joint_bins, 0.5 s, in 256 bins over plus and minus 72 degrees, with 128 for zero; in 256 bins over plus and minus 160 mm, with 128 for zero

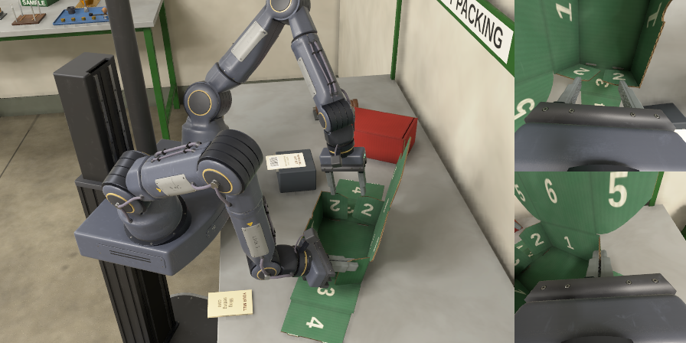R joints 7 57 -5 119 -40 -58 -7, 530 -96 80, 76 54 -36, 55 -83 -8, 2. L joints 2 38 15 109 -53 39 -39, 471 149 109, 17 0 -99, -99 -1 -17, 70. Torso joints 551. Base. Camera 686 -1029 986, -31 77 -56, 94 33 -6

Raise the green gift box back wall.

131 135 128 129 127 113 118 0 131 131 131 123 135 135 121 166 128 128 128 128
